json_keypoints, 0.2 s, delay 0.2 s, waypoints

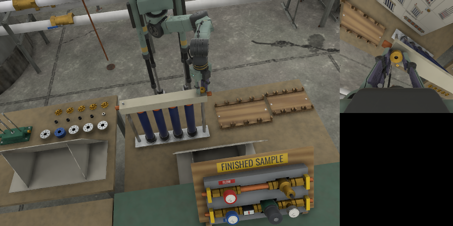R 806 161 1059, -1 -1 -100, 53 -85 0, 29. Base. Camera 1644 56 2007, -61 -5 -79, 10 99 -13
{"arm": {"points": [807.1, 161.2, 1178.7, 792.6, 181.2, 1058.8, 818.7, 139.9, 1058.7]}, "base": [0.0, 0.0, 0.000]}

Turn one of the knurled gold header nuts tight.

{"arm": {"points": [810.1, 161.5, 1178.5, 808.3, 184.1, 1058.5, 810.9, 138.8, 1058.5]}, "base": [0.2, 0.2, 0.000]}
